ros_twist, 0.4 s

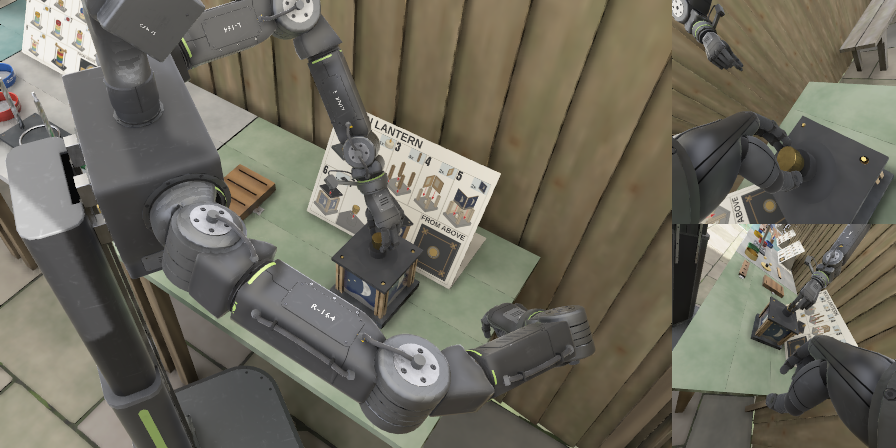R 504 -363 1054, 0 1 -100, -3 100 1, 18, tips 12 17 105, 13 61 105, 5 36 62, -8 33 55, -18 33 50. L 451 -28 992, 0 0 -100, -14 99 0, 35, tips 12 -16 104, 20 -63 105, 5 -63 105, -8 -34 55, -18 -33 50. Base. Camera 18 -743 2020, 27 59 -76, 91 -41 1

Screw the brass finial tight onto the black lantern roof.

right_twist: {linear: {x: 0.001, y: 0.001, z: 0.000}, angular: {x: 0.00, y: 0.00, z: 0.00}}
right_gripper: {position: 0.018}
right_thumb: {thumb_x: 0.000, thumb_y: 0.000, thumb_z: 0.000}
right_index: {index_x: 0.000, index_y: 0.000, index_z: 0.000}
right_middle: {middle_x: 0.000, middle_y: 0.000, middle_z: 0.000}
right_ring: {ring_x: 0.000, ring_y: 0.000, ring_z: 0.000}
right_little: {little_x: 0.000, little_y: 0.000, little_z: 0.000}
left_twist: {linear: {x: 0.001, y: -0.003, z: 0.002}, angular: {x: -0.03, y: 0.01, z: 1.09}}
left_gripper: {position: 0.034}
left_thumb: {thumb_x: 0.000, thumb_y: 0.000, thumb_z: 0.000}
left_index: {index_x: 0.000, index_y: 0.000, index_z: 0.000}
left_middle: {middle_x: 0.000, middle_y: 0.000, middle_z: 0.000}
left_ring: {ring_x: 0.000, ring_y: 0.000, ring_z: 0.000}
left_little: {little_x: 0.000, little_y: 0.000, little_z: 0.000}
cmd_vel: {linear: {x: 0.000, y: 0.000}, angular: {z: 0.000}}
